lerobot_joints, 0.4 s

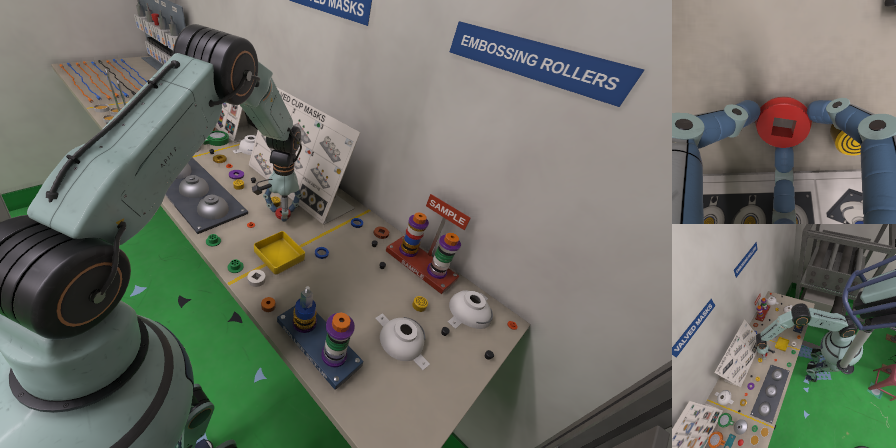R joints -27 51 81 -5 41 -29, 509 268 17, 1 0 -100, 52 86 1, 45, tips 0 -31 146, 27 15 146, -25 15 146. Torso joints 288. Base. Camera 24 -400 678, 57 51 -65, 73 -67 11
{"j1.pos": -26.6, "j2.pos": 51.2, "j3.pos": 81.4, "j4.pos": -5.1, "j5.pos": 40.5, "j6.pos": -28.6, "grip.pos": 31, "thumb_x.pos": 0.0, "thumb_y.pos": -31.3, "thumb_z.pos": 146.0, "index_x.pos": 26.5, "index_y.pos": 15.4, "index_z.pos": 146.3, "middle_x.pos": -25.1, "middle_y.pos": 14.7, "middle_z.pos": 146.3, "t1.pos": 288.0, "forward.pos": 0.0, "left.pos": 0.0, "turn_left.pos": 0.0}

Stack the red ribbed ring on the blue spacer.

{"j1.pos": -26.6, "j2.pos": 45.1, "j3.pos": 82.7, "j4.pos": -4.2, "j5.pos": 45.8, "j6.pos": -30.0, "grip.pos": 20, "thumb_x.pos": 0.0, "thumb_y.pos": -18.2, "thumb_z.pos": 142.0, "index_x.pos": 10.2, "index_y.pos": 5.5, "index_z.pos": 139.4, "middle_x.pos": -9.5, "middle_y.pos": 5.8, "middle_z.pos": 139.4, "t1.pos": 288.0, "forward.pos": 0.0, "left.pos": 0.0, "turn_left.pos": 0.0}
